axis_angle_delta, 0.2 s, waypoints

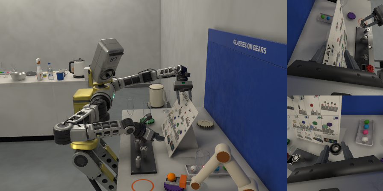R 374 -332 152, 74 44 -50, 51 -86 0, 39. L 547 -68 255, 2 -67 -74, -100 -3 0, 60. Base. Camera 281 -1529 769, 1 95 -31, 100 -2 -2

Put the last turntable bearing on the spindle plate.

right position: 0.0 0.0 0.0; gripper: 2.9
left position: 0.8 0.0 -0.4; rotation: 0.32 -0.10 0.94 0.8; gripper: 6.0
base: 0.0 0.0 0.0
